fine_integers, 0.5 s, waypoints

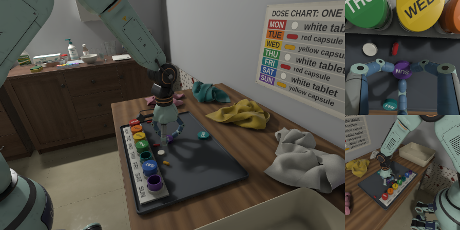R 455 5 794, 0 0 -100, 67 74 0, 37, tips 0 -27 133, 23 13 133, -23 13 132. Camera 157 -511 1220, 47 74 -48, 83 -56 -6
45504,484,79380,-11307,-29271,13,3719,0,-2729,13262,2279,1301,13267,-2294,1278,13224

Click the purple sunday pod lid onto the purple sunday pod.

42534,-2931,83615,-11310,-29276,9,2209,0,-2351,13029,1696,954,12933,-1766,952,12903
